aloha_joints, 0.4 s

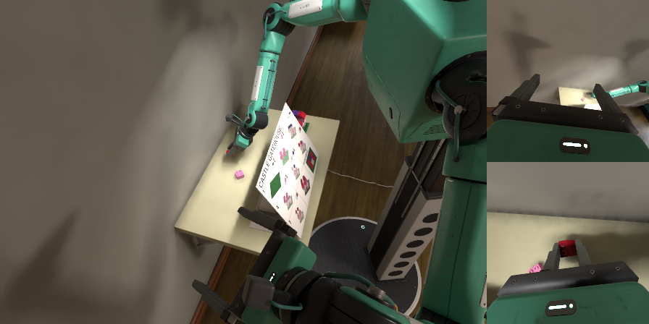R joints 58 45 -119 88 2 -42 -63, 562 -325 59, 59 -5 -80, -14 -99 -4, 31. L joints 20 42 29 114 -87 88 -7, 538 421 635, 65 -68 -34, -61 -73 30, 110. Torso joints 915. Base. Camera 491 637 1065, 1 -66 -75, -99 7 -8
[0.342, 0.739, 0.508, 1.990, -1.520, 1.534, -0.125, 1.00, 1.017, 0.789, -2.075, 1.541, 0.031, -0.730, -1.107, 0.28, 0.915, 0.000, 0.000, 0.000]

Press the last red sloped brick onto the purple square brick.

[0.342, 0.739, 0.507, 1.990, -1.521, 1.534, -0.125, 1.00, 0.996, 1.050, -2.040, 1.656, -0.142, -0.582, -1.057, 0.17, 0.915, 0.000, 0.000, 0.000]
